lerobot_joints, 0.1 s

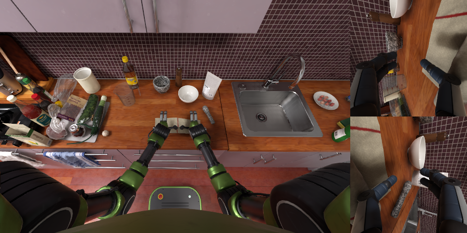R joints -18 -3 84 -9 -56 21, 593 -114 960, 92 0 -39, 39 0 92, 48, tips 0 -34 146, 12 32 147, -12 32 147. L joints -24 -1 82 -12 -58 29, 591 70 960, 91 1 -41, -41 -1 -91, 49, tips 0 34 145, 12 -32 147, -12 -32 146. Torso joints 840. Base. Head 0 60. Camera 100 0 1828, 50 0 -87, 0 -100 0
{"right_j1.pos": -17.7, "right_j2.pos": -3.0, "right_j3.pos": 83.9, "right_j4.pos": -9.4, "right_j5.pos": -55.5, "right_j6.pos": 21.2, "right_grip.pos": 38, "right_thumb_x.pos": 0.0, "right_thumb_y.pos": -33.6, "right_thumb_z.pos": 145.6, "right_index_x.pos": 11.5, "right_index_y.pos": 32.0, "right_index_z.pos": 146.8, "right_middle_x.pos": -11.5, "right_middle_y.pos": 31.8, "right_middle_z.pos": 146.9, "left_j1.pos": -24.4, "left_j2.pos": -0.6, "left_j3.pos": 81.8, "left_j4.pos": -12.4, "left_j5.pos": -57.9, "left_j6.pos": 29.3, "left_grip.pos": 39, "left_thumb_x.pos": 0.0, "left_thumb_y.pos": 33.8, "left_thumb_z.pos": 144.9, "left_index_x.pos": 11.5, "left_index_y.pos": -32.3, "left_index_z.pos": 146.7, "left_middle_x.pos": -11.5, "left_middle_y.pos": -32.4, "left_middle_z.pos": 146.3, "t1.pos": 839.6, "forward.pos": 0.0, "left.pos": 0.0, "turn_left.pos": 0.0, "pan.pos": 0.0, "tilt.pos": 60.1}

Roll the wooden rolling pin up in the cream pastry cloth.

{"right_j1.pos": -18.3, "right_j2.pos": -5.1, "right_j3.pos": 87.4, "right_j4.pos": -9.6, "right_j5.pos": -57.0, "right_j6.pos": 21.6, "right_grip.pos": 39, "right_thumb_x.pos": 0.0, "right_thumb_y.pos": -33.6, "right_thumb_z.pos": 145.5, "right_index_x.pos": 11.5, "right_index_y.pos": 32.0, "right_index_z.pos": 146.8, "right_middle_x.pos": -11.5, "right_middle_y.pos": 32.0, "right_middle_z.pos": 146.6, "left_j1.pos": -25.4, "left_j2.pos": -2.9, "left_j3.pos": 85.1, "left_j4.pos": -13.2, "left_j5.pos": -58.3, "left_j6.pos": 30.4, "left_grip.pos": 39, "left_thumb_x.pos": 0.0, "left_thumb_y.pos": 34.5, "left_thumb_z.pos": 145.9, "left_index_x.pos": 11.5, "left_index_y.pos": -32.8, "left_index_z.pos": 146.9, "left_middle_x.pos": -11.5, "left_middle_y.pos": -32.4, "left_middle_z.pos": 147.0, "t1.pos": 839.6, "forward.pos": 0.0, "left.pos": 0.0, "turn_left.pos": 0.0, "pan.pos": 0.0, "tilt.pos": 60.1}
